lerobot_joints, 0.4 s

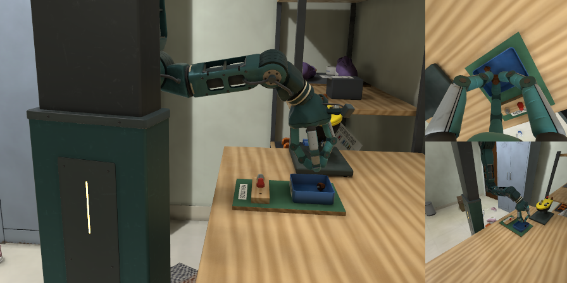R joints 84 -4 104 26 -56 141, 164 -376 906, 5 -20 -98, -61 77 -19, 11, tips 0 -15 152, 12 7 152, -12 7 152. Torso joints 814. Base. Camera -832 -432 1207, 93 28 -25, 29 -96 1
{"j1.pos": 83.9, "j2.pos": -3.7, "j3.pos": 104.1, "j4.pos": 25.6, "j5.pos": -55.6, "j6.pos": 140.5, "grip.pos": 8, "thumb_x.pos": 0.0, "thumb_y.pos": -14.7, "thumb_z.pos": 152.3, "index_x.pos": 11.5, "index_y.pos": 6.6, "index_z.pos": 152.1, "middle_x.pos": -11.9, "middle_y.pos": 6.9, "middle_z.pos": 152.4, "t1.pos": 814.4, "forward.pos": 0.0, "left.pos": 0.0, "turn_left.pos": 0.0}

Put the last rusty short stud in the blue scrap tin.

{"j1.pos": 84.0, "j2.pos": -3.3, "j3.pos": 94.6, "j4.pos": 28.7, "j5.pos": -47.3, "j6.pos": 135.5, "grip.pos": 0, "thumb_x.pos": 0.0, "thumb_y.pos": -2.9, "thumb_z.pos": 146.5, "index_x.pos": -0.6, "index_y.pos": -2.4, "index_z.pos": 144.5, "middle_x.pos": 1.1, "middle_y.pos": -2.1, "middle_z.pos": 144.4, "t1.pos": 814.4, "forward.pos": -0.2, "left.pos": 0.0, "turn_left.pos": 0.0}
